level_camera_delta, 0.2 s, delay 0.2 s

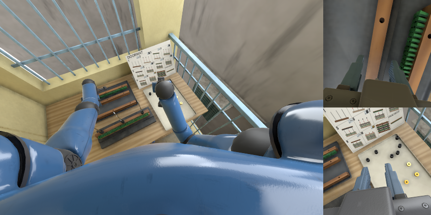R -9 516 410, -9 71 70, 99 0 13, 32. L -539 812 451, -18 98 -9, -46 0 89, 52. Base. Camera 849, 0 90 44, 100 0 0

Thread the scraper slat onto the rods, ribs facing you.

R500500500 L500500500500500500460 B500500500
